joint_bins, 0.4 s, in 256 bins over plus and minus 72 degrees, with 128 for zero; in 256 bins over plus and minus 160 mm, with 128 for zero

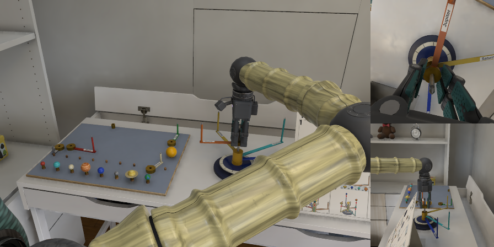R joints 124 62 54 93 -75 -84 -64, 757 -494 128, 0 0 -100, 100 -1 0, 30. Torso joints 475. Camera -195 -419 669, 88 10 -46, 11 -99 0

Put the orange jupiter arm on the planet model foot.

124 129 128 129 126 131 129 102 129
